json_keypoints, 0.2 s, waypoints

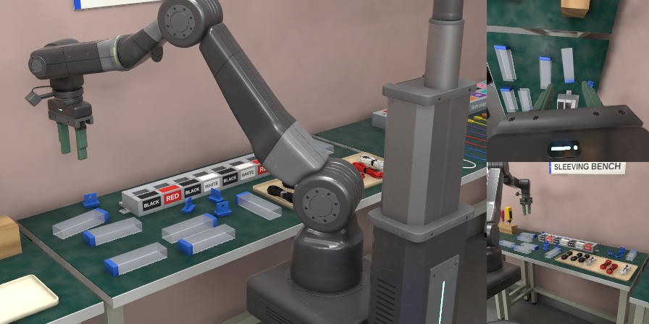R 641 255 200, 0 0 -100, 99 16 0, 55. Base. Camera -789 907 739, 73 -59 -35, -63 -77 -1
{"arm": {"points": [641.5, 254.8, 319.9, 604.5, 249.1, 199.9, 678.3, 260.7, 199.9]}, "base": [0.0, 0.0, 0.000]}

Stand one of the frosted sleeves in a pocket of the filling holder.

{"arm": {"points": [642.0, 254.6, 297.9, 605.0, 249.0, 177.9, 678.9, 260.7, 177.9]}}
